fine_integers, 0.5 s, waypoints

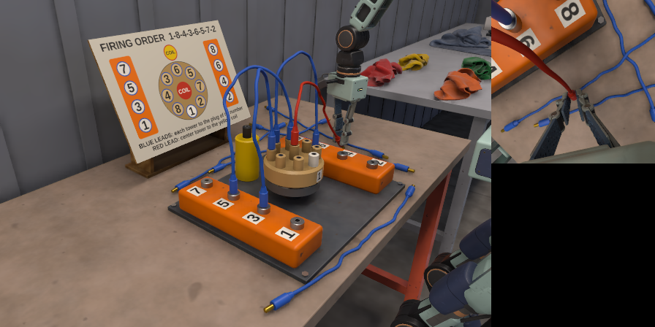R 472 -12 844, 0 1 -100, 96 -28 0, 16. Base. Camera -32 1007 1311, 58 -68 -45, -76 -65 0
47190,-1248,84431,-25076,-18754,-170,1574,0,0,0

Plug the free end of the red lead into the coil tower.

44357,-726,97000,-23487,-20616,-1669,0,-6,17,0
